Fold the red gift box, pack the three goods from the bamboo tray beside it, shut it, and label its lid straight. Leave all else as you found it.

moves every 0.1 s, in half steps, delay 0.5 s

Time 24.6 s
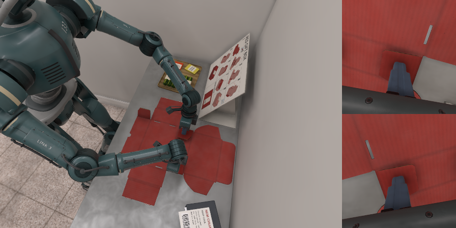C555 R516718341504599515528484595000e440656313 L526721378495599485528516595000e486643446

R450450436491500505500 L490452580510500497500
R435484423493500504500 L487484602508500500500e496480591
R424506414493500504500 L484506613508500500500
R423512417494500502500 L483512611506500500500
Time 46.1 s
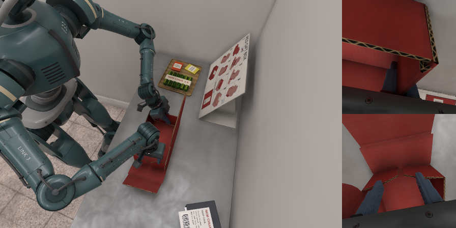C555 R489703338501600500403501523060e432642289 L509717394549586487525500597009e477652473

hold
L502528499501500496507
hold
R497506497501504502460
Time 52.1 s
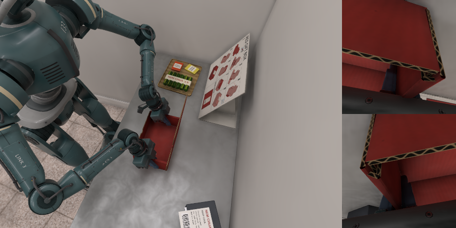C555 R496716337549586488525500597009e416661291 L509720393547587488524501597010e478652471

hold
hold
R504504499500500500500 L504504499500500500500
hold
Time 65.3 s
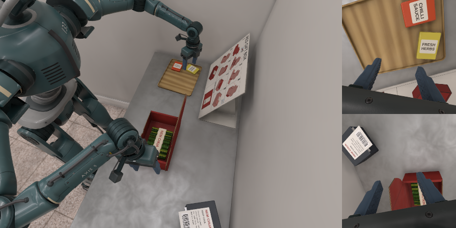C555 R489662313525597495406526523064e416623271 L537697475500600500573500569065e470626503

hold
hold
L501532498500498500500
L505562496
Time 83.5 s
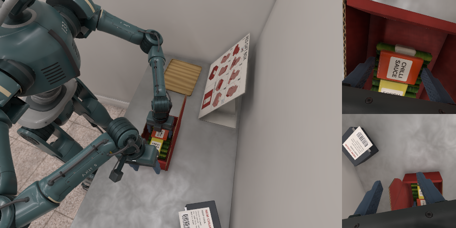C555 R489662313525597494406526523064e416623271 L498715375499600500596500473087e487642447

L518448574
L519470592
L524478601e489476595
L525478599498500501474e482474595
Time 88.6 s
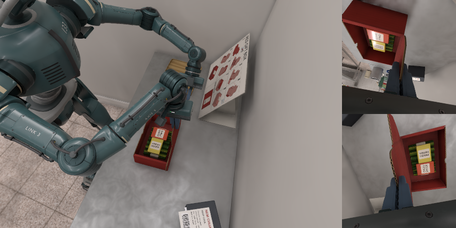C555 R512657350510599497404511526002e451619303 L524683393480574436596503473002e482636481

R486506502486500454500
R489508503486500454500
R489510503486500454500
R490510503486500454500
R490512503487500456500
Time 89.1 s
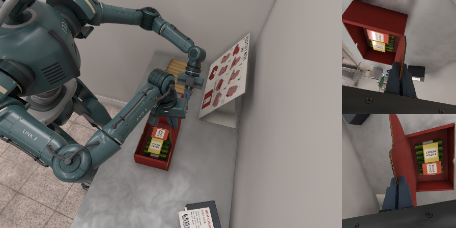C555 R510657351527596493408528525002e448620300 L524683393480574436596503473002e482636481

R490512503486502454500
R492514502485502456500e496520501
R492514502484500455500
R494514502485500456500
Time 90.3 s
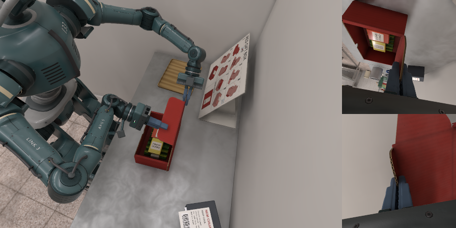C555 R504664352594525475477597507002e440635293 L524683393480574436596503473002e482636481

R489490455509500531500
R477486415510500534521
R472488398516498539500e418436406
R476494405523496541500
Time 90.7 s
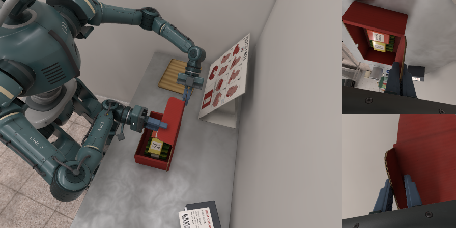C555 R504664352595517474484599505026e440637295 L524683393480574436596502473002e482636481

R487502427535492540500
R495512447546488541500
R499514463549486540500
R500514466552486541500
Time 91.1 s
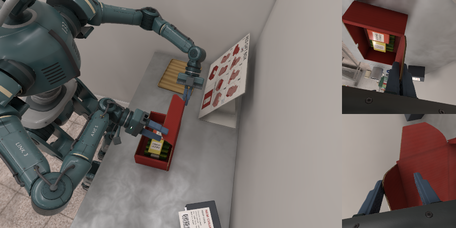C555 R501662341588540476461592511060e434631285 L524683393480574436596503473002e482636481

R501512468551488539500
R501510468551488537500
R499510469551488537500
R500510473553486538500
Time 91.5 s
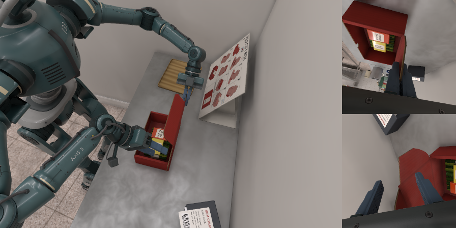C555 R498663327573568497436571529060e415620270 L524683393480574436596503473002e482636481

R504518486551486537500
R512528505545490531500
R517542528527496521500
R523550548512500511500
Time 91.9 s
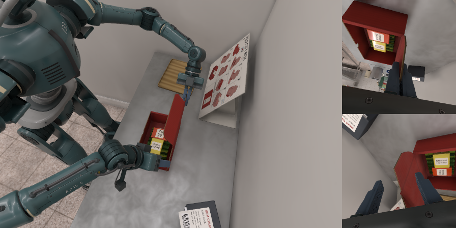C555 R499665320552580530417538542060e406616266 L524683393480574436596503473002e482636481

R525554557
R523556558501504502460e543520525
R515536537501504502460
R506514515500502500460
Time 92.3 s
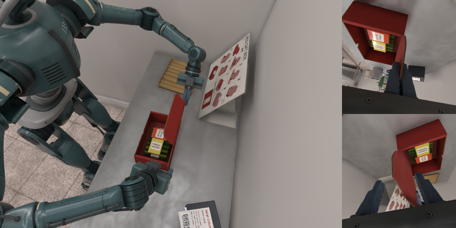C555 R501670318529575560409502542060e410621268 L524683393480574436596503473002e482636481

R500500500500500500460
R498498499500500500461
hold
R500500500
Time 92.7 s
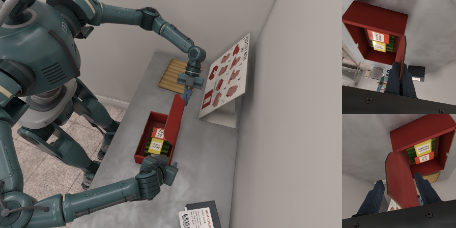C555 R505681329527574561410497542053e419626273 L524683393480574436596503473002e482636481

hold
hold
hold
hold
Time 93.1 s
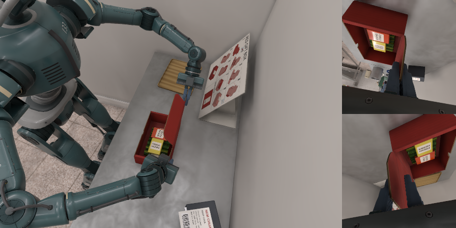C555 R506681330527574561410497543017e420627274 L524683393480574436596503473002e482636481

hold
hold
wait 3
R499502502498520499500 L496500499502480499500
R493502504497538497500 L492500500501460498500
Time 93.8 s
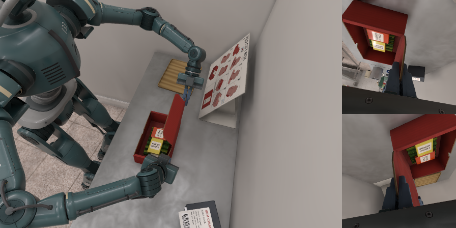C555 R506681330526574562410497543002e421627274 L524683393480574436596503473002e482636481

R490502507496546495500 L485502500501450498500
R492502507497546497500 L485502500501450498500
R493502506498546499500 L487502500502450499500
R494502508498546501500 L489502499502450501500
R494502508498546501500 L489502499501452502500
R496502507499546502500 L491504497501452504500
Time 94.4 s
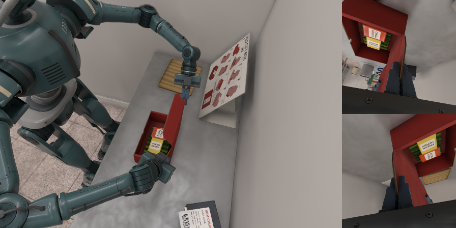C555 R505681330538574555418499558002e417626272 L523683394493574433600502491002e480636486

R497502509499546502500 L491504497501450504500
R498502509499546502500 L491504497501450504500
R498502509498546501500e525522515 L493504496501450504500e506522477
R498502509498548501500 L492504494501450504500
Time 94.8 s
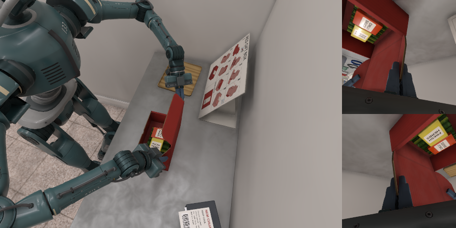C555 R503681332555574540442500581002e413622269 L520682393519574435596500527002e475634494

R498502509499546498500 L492504494501450502500
R497502509499544496500 L492506494500450500500
R495504510498546492500 L492506494498450499500
R493504511498546488500 L490506495496450495500
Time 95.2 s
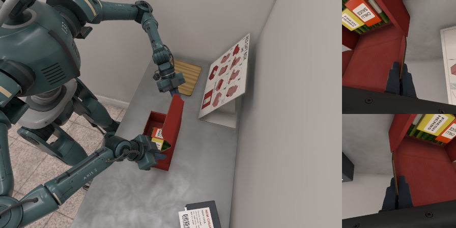C555 R502681334565574519472500596002e414626270 L518682392540574446580500559002e474636494

R488508510496540480500 L489510497493452490500
R484510509496536474500e521544535 L485512498491456484500e496542451
R479514508494528466500e509544531 L480516502487464477500e487540464
R477518507490518461500e500548527 L476518505485472471500
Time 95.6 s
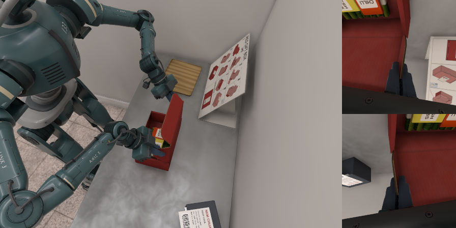C555 R501681336569572497505500600002e420632275 L516682391558572463554499584002e476643487

R473522506489508457500e487548520 L474522510485484465500
R473526506487504458500e482546518 L474526510486492458500
R474528504487502458500e483544522 L474528512487496456500
R476528503487502458500e486544523 L476530511489498455500
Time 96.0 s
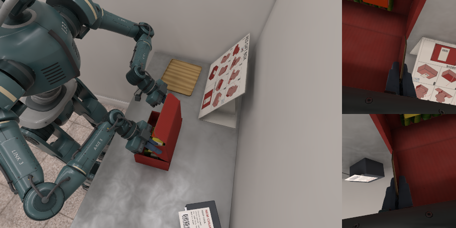C555 R499682338576561476532498595002e426641283 L513683390576562480525501597003e476652476

R476530503487502458500e488544529 L478532511488498453500
R480530502489502462500e490540530 L482532510489498455500
R486520502493500477500 L488522508491498471500
L497510505497498489500
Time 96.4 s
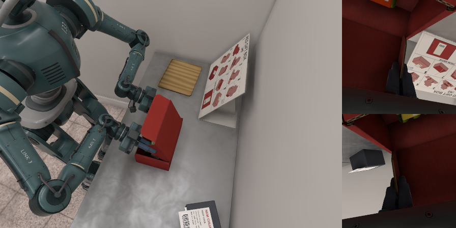C555 R494686340589532468536493593002e425650287 L507687391592535482516506598002e470661474

R499502498501500502500
hold
hold
R501502498501500502530
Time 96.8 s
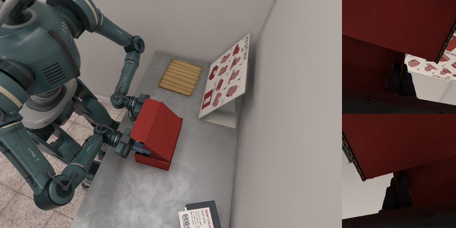C555 R489692341594501466534491594002e422659293 L503693392598503480519509598002e464667473

hold
hold
R500502500 L500502500
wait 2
R492500502
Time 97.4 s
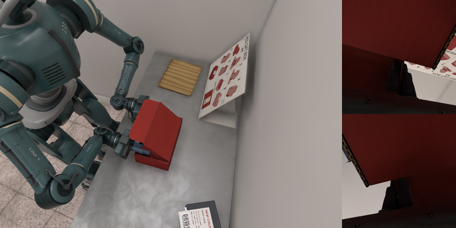C555 R489692341594499466534491594006e422660294 L503693392598501481519510598002e463668472

R458500513e477516501
R420498520499500504500e444534496
R420496503493496517500e432520474
R444494475484494532500
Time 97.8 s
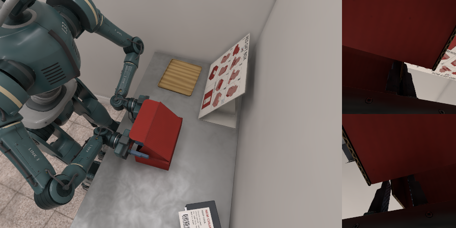C555 R489692341594500466534491594032e422660294 L503693393598501481519510598002e463668472

R469494451478490544500
R482494439474488552538
R496490439472486554500
R509484447472484554500e495412443
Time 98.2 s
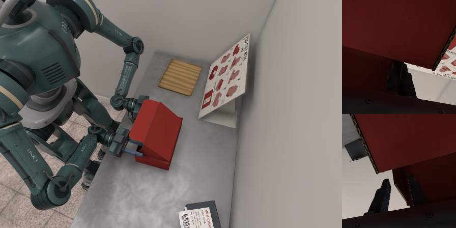C555 R481692343594501466534491594032e416664294 L503693393598501481519510598002e463668472

R527474457472480554500
R540468467474476554500 L500502500500500500500
R546464472474476554500
R544464474474476554500
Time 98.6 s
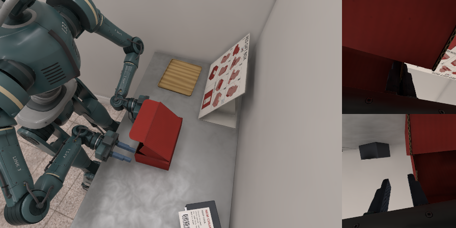C555 R472691335592524471527514595037e407655281 L503693393598501481519510598002e463668472

R542462481474472554500
R533462492476468551500
R521462515478462544500
R509462537481456541500e546444515
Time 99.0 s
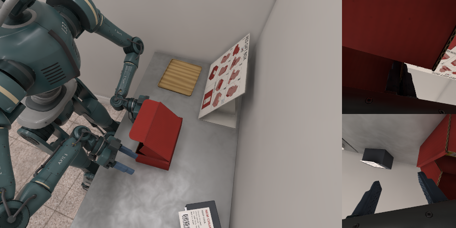C555 R477686326581553476502539592070e407637271 L503693393598501481519509598002e463668472

R500462554484452536500
R497462566485448534500
R497468580488452531500
R499476594490458528500
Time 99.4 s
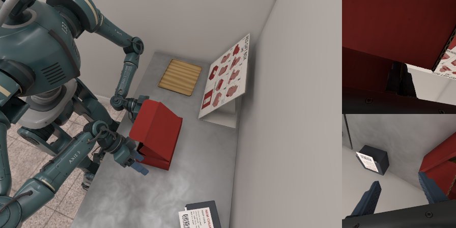C555 R485678322562575478467550580070e414623270 L502694393598500481519509598002e463669472

R504488605492468521500
R510498610496478514500e580488580
R512502611497484511500
R511506605497486509500
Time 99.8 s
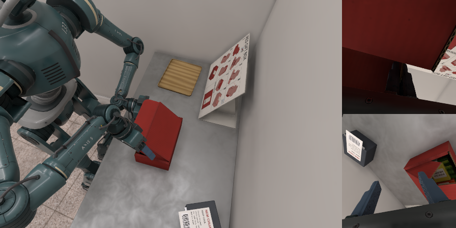C555 R486670332547587486430546555070e425612274 L502694393598500481519509598002e463669472

R508526581498488507500
R505542551499494504500
R502534522501498502500
hold
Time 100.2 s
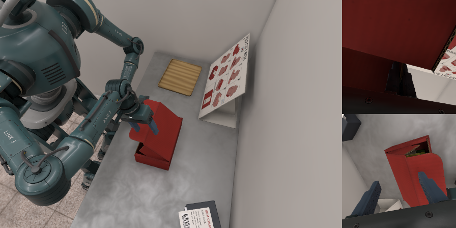C555 R486667354535593491413536533070e441608289 L502694393598500481519509598002e463669472

hold
hold
hold
L502500499501500502530
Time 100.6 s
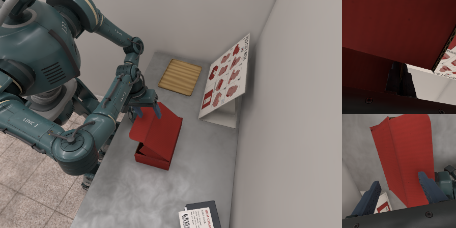C555 R488671370530595491409532526070e451611304 L502694393598500481519509598002e463668472

hold
L500500500500500500500
L500500500
hold
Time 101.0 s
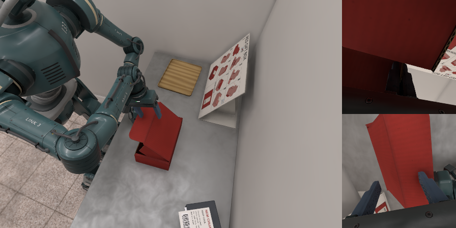C555 R488673371530595492409531525070e452612304 L502694393598500481519509598002e463668472

hold
L492500502
L456498515
L424498531502500501500
